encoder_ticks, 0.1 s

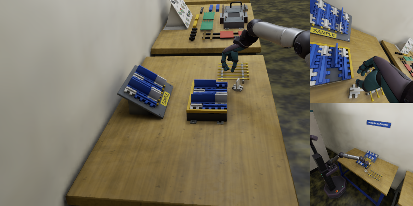R joints 59 51 -7 43 28 55 -34, 467 -590 117, 4 4 -100, 81 -58 1, 16, tips 15 31 125, 24 62 126, 6 62 125, -10 40 66, -21 39 60. Torso joints 530. Base. Camera 471 1023 766, 20 -87 -45, -98 -18 -8
2715,2626,1970,2541,2370,2677,1656,16,15,31,125,24,62,126,6,62,125,-10,40,66,-21,39,60,530,0,0,2048

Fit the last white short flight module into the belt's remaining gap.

2775,2673,2022,2467,2383,2755,1504,16,15,31,125,24,62,126,6,62,125,-10,40,66,-21,39,60,530,0,0,2048
